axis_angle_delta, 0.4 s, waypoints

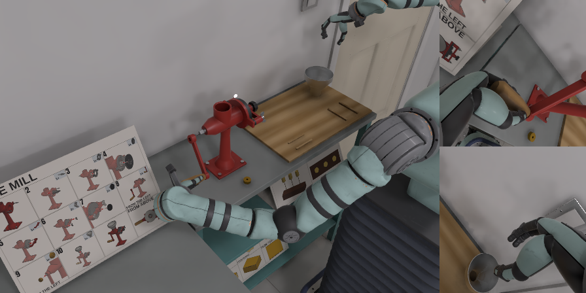R 542 -206 1112, 10 0 -100, 98 16 10, 44, tips 12 11 104, 20 68 105, 5 67 105. L 439 466 927, 20 -97 -16, -58 -25 77, 17, tips 13 -25 104, 20 -56 105, 5 -53 105. Base. Camera -228 931 1779, 58 -47 -67, -63 -77 0

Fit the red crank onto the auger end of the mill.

right position: 0.0 0.0 0.0; rotation: 0.95 0.30 0.02 0.1; middle: 0.0 0.1 0.0
left position: -0.3 -1.9 0.5; rotation: -0.92 0.37 0.10 9.2; gripper: 0.3; thumb: 0.2 -2.0 -0.7; index: -0.1 0.8 -0.2; middle: 0.0 1.1 -0.5
base: 0.0 0.0 0.0
